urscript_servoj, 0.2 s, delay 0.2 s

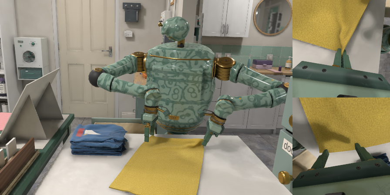R joints 91 26 -101 119 102 -98 35, 380 -69 840, 4 -1 -100, 100 2 4, 83. L joints 71 67 -86 134 95 -74 5, 342 191 834, -1 -35 -94, -99 -15 6, 3. Torso joints 276. Base. Camera 1472 258 1346, -92 -29 -26, -31 95 3
servoj([1.5799, 0.4499, -1.7673, 2.0843, 1.7872, -1.7165, 0.6118]) # right
rq_move(61) # right
servoj([1.2375, 1.1701, -1.5037, 2.3383, 1.6577, -1.2872, 0.0916]) # left
rq_move(248) # left
set_torso([0.276])
set_base([0.000, 0.000, 0.0000])

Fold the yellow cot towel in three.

servoj([1.6606, 0.4639, -1.7852, 2.2387, 1.7787, -1.7557, 0.7675]) # right
rq_move(120) # right
servoj([1.2377, 1.1696, -1.5039, 2.3378, 1.6597, -1.2877, 0.0915]) # left
rq_move(255) # left
set_base([0.000, 0.000, -0.0001])
